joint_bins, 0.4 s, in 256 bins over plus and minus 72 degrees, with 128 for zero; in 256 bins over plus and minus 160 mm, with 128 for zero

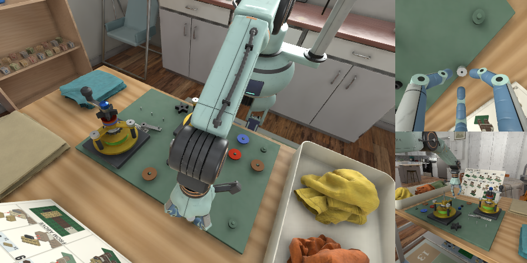R joints -6 66 45 -1 62 -1, 665 72 59, 0 0 -100, 99 14 0, 38, tips 0 -27 147, 23 13 147, -24 14 147. Torso joints 281. Base. Camera 821 136 553, -60 -27 -75, -49 87 8

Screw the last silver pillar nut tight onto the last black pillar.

128 132 127 128 125 128 59 128 132 128 124 126 128 131 126 128 128 128 128 128
